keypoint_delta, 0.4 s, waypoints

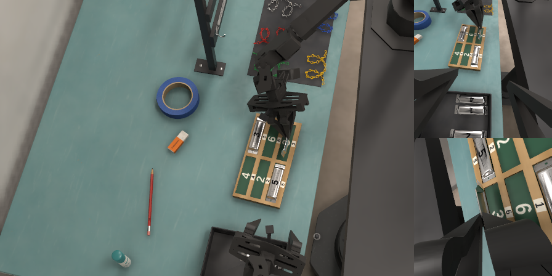R 55 1420 562, 27 77 -58, -85 47 23, 2. L 11 1290 291, 16 71 68, 93 13 -35, 66. Camera 2296, -10 93 36, 99 10 0

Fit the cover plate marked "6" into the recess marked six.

R451507531522480492534481490 L500500500500500500500500500
